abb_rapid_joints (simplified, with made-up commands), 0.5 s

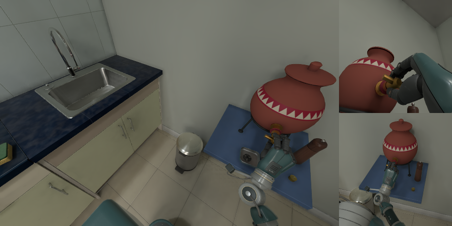R joints 14 33 -45 104 -100 -60 129, 575 -126 176, 100 2 -1, 2 -20 98, 14, tips 15 28 125, 24 56 126, 7 57 125, -11 43 55, -22 42 51. Torso joints 594. Base. Camera 119 42 598, 58 40 -71, 57 -82 0
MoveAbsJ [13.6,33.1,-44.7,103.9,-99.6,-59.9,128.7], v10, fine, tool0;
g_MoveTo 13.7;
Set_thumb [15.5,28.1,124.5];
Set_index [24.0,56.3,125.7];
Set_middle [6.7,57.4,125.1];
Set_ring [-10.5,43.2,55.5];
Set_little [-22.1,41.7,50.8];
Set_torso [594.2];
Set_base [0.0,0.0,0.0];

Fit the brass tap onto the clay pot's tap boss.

MoveAbsJ [11.1,18.4,-38.6,105.5,-86.7,-68.6,143.5], v150, fine, tool0;
g_MoveTo 0.4;
Set_thumb [17.7,46.1,119.5];
Set_index [22.1,47.8,122.4];
Set_middle [6.0,51.2,122.3];
Set_ring [-10.8,43.6,55.2];
Set_little [-21.6,41.7,50.8];
Set_base [-0.2,0.0,0.0];
